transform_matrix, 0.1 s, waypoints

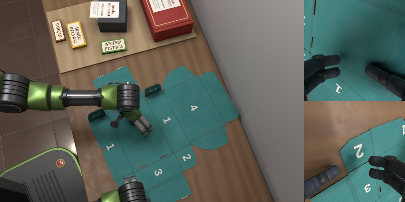R 431 -249 27, 10 46 -88, 19 86 47, 46, tips 0 -32 129, 12 31 131, -12 31 131. L 557 -56 12, 14 -46 -88, -24 84 -48, 38, tips 0 25 126, 12 -30 131, -12 -30 131. Base. Camera 433 -381 1208, 16 31 -94, 89 -46 0
right matrix: -0.978 0.185 0.098 0.431 0.210 0.863 0.459 -0.249 0.000 0.469 -0.883 0.027; gripper: 0.046; thumb: 0.000 -0.032 0.129; index: 0.012 0.031 0.131; middle: -0.012 0.031 0.131
left matrix: -0.960 -0.243 0.141 0.557 -0.281 0.842 -0.461 -0.056 -0.007 -0.482 -0.876 0.012; gripper: 0.038; thumb: 0.000 0.025 0.126; index: 0.012 -0.030 0.131; middle: -0.012 -0.030 0.131
base: 0.000 0.000 0.000

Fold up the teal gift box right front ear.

right matrix: -0.978 0.188 0.095 0.435 0.210 0.864 0.457 -0.249 0.004 0.466 -0.885 0.025; thumb: 0.000 -0.032 0.130
left matrix: -0.961 -0.239 0.139 0.556 -0.276 0.831 -0.483 -0.058 0.000 -0.503 -0.864 -0.002; gripper: 0.062; thumb: 0.000 0.051 0.135; index: 0.012 -0.031 0.130; middle: -0.012 -0.031 0.130
